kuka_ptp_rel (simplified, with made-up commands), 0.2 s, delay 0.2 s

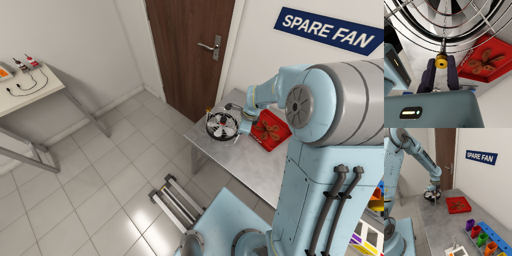R joints -53 29 -18 111 0 49 85, 417 303 130, 0 1 -100, 94 34 0, 23. Torso joints 485. Camera -8 233 661, 42 38 -83, 67 -74 0

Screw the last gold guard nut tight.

PTP_REL {A1 0.09, A2 0.06, A3 -0.04, A4 -0.07, A5 0.03, A6 0.32, A7 0.28}
GRIP(0.2)
